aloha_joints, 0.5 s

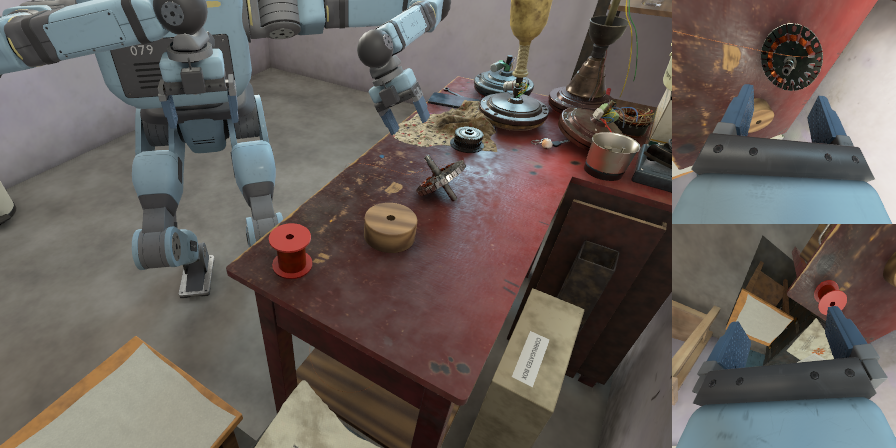R joints 98 1 -80 76 -84 101 -104, 581 102 284, 0 0 -100, 0 100 0, 94. L joints 128 88 -128 129 58 -90 8, 456 529 169, 35 41 -84, 45 72 53, 68. Torso joints 157. Camera 1323 196 624, -76 14 -64, 19 98 0
[2.228, 1.540, -2.229, 2.257, 1.020, -1.564, 0.139, 0.72, 1.714, 0.018, -1.402, 1.318, -1.472, 1.772, -1.819, 1.00, 0.157]

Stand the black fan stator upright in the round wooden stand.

[2.130, 1.604, -2.286, 2.300, 0.683, -1.411, 0.001, 0.66, 1.714, 0.018, -1.402, 1.318, -1.472, 1.771, -1.819, 1.00, 0.157]
